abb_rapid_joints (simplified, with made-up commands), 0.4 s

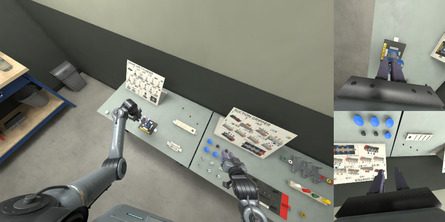R joints -38 12 11 136 -20 -51 26, 363 -300 314, 71 0 -71, 0 100 -1, 30. L joints 12 -1 21 83 -48 -97 -75, 475 316 187, 0 0 -100, 98 -21 0, 13. Torso joints 700. Base. Head 15 64. Camera 220 16 992, 42 11 -90, 26 -97 0
T_ROB_R: MoveAbsJ [-38.5,12.0,11.5,136.2,-20.5,-51.0,26.4], v10, fine, tool0;
T_ROB_R: g_MoveTo 29.7;
T_ROB_L: MoveAbsJ [12.1,-0.7,21.2,83.1,-48.2,-96.5,-74.8], v10, fine, tool0;
T_ROB_L: g_MoveTo 13.0;
Set_torso [699.8];
Set_base [0.0,0.0,0.0];
Set_head [15.0,64.0];

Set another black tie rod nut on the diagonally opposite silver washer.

T_ROB_L: MoveAbsJ [11.8,-4.4,27.1,88.2,-36.5,-98.8,-60.7], v60, fine, tool0;
T_ROB_L: g_MoveTo 25.8;
Set_head [15.1,64.0];
